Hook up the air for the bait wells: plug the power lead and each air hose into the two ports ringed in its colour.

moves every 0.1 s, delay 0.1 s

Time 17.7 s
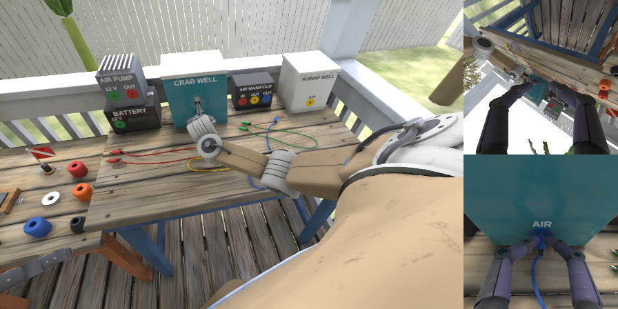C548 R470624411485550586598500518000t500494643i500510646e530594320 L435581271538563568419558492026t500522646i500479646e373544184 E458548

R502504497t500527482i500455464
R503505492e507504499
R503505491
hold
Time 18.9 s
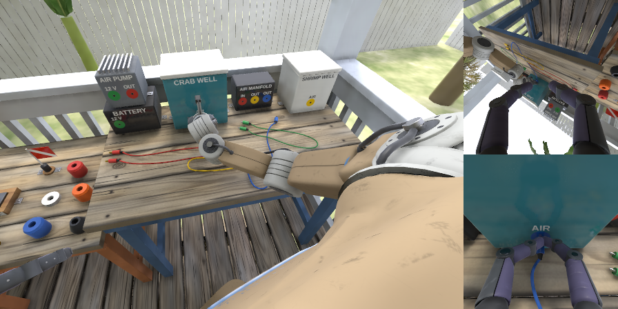C548 R471623410484548586598501518000t500498641i500507645e532595320 L435580271538563568419558492026t500522646i500479646e373544184 E458548

Rt500483505i500513502
Ri500514502
hold
Ri500503500
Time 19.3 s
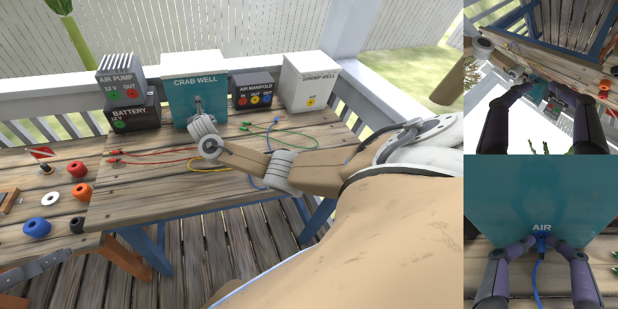C548 R471624409484548586598501518019t500481646i500517646e532595319 L435580271538563568419558492026t500522646i500479646e373544183 E458548

R502499498
R503501492499498499500
R504503486498497499500
R505504483
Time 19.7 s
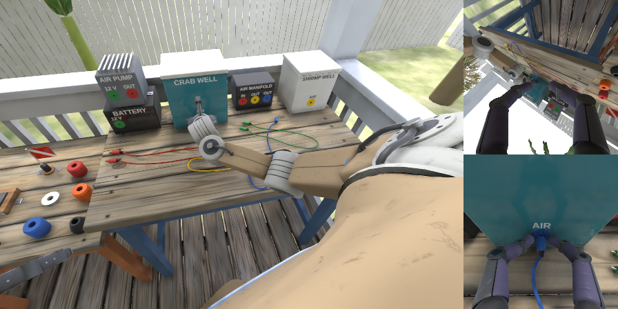C548 R471624408483549586598500519023t500480646i500520646e534596319 L435580271538563568419558492026t500522646i500479646e373544183 E458548

R505504484500499500500
R503502490
hold
R501499499
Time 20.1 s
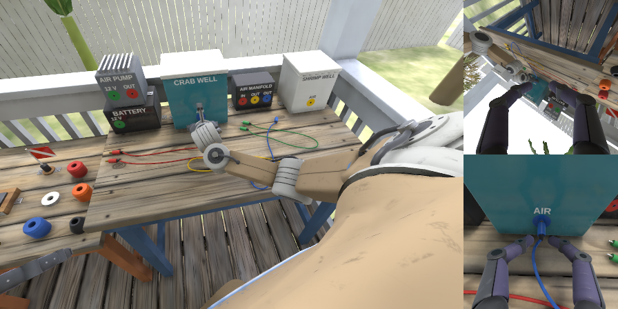C548 R472626402482550585598500521023t500480646i500520646e537598317 L435580271538563568419558492026t500522646i500479646e373544183 E458548

R501499499t500505500i500496500
hold
Rt500505500i500496500
Rt500505500i500496500
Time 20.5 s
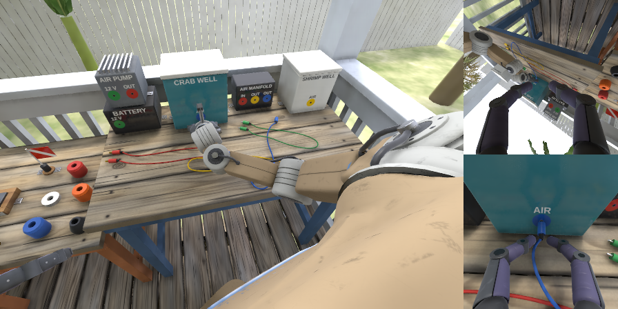C548 R472626402482550585598500521016t500484646i500517646e537598316 L435580271538563568419558492026t500522646i500479646e373544183 E458548

Rt500505500i500496500
Ri500496500
Ri500496501
Rt500505498i500494498
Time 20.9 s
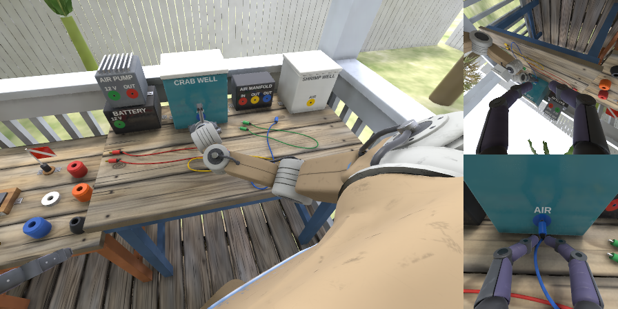C548 R472626402482550585598500521008t500488646i500513646e537598316 L435580271538563568419558492026t500522646i500479646e373544183 E458548

Rt500507497i500492496
Rt500507497i500492496
hold
R500498504t500506498
R499498509
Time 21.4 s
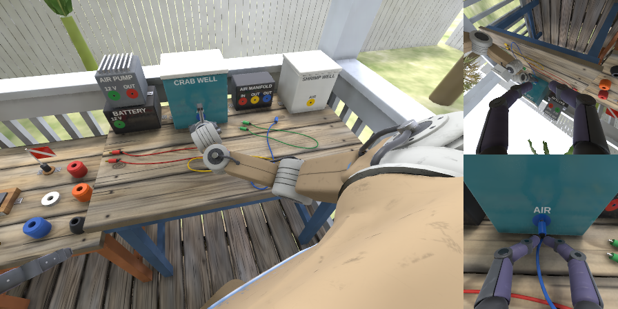C548 R472627402482550585598500521004t500490645i500512646e537598316 L435580271538563568419558492026t500522646i500479646e373544183 E458548

R497497516
R496496522t500506498i500491498
R498496517t500504499i500493499
hold
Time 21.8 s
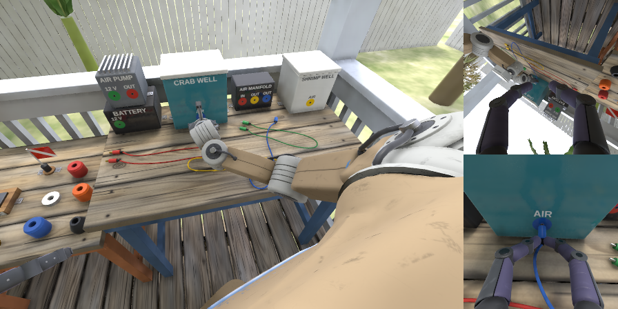C548 R471627406482550584598500521003t500493644i500512644e534597319 L435580271538563568419558492026t500522646i500479646e373544185 E458548

R500500512
hold
hold
R500499506
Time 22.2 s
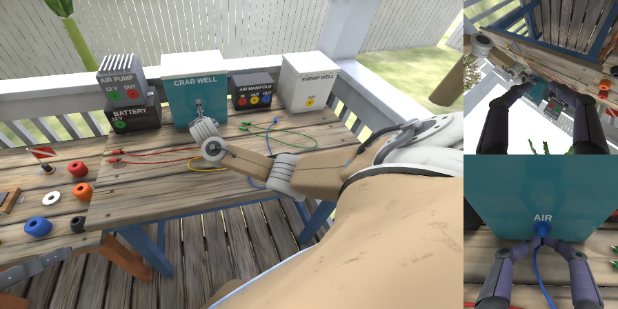C548 R471626408482550585598500521003t500492645i500512645e534597320 L435580272538563568419558492026t500522646i500479646e373544186 E458548

R501498500t500499500i500497500
R500498499t500492501i500504501
R501497498t500487501i500509501
R502495493500501500500t500487501i500510502e503499502
